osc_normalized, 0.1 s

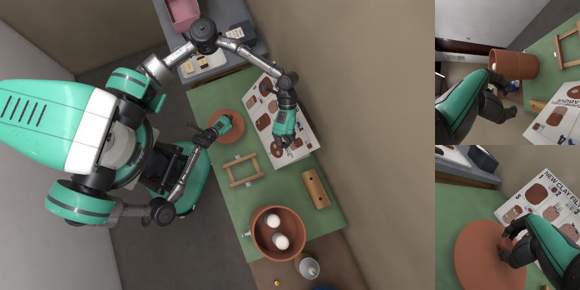R 308 314 74, 10 28 -95, 33 90 30, 24, tips 15 27 124, 24 66 125, 6 67 125, -9 40 59, -21 40 53. L 593 265 334, 57 -13 -81, 21 98 0, 31, tips 15 -24 124, 24 -70 125, 7 -69 125, -10 -40 66, -22 -39 59. Base. Camera 501 -15 1191, -16 19 -97, 93 37 -9

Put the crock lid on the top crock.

[0.054, -0.059, 0.094, 0.000, -0.002, -0.034, 0.80, 0.000, 0.000, 0.000, 0.000, 0.000, 0.000, 0.000, 0.000, 0.000, 0.000, 0.000, 0.000, 0.000, 0.000, 0.000, 0.000, 0.000, 0.000, 0.000, 0.000, 0.000, 0.36, 0.000, 0.000, 0.000, 0.000, 0.000, 0.000, 0.000, 0.000, 0.000, 0.000, 0.000, 0.000, 0.000, 0.000, 0.000, 0.000, 0.000, 0.000]
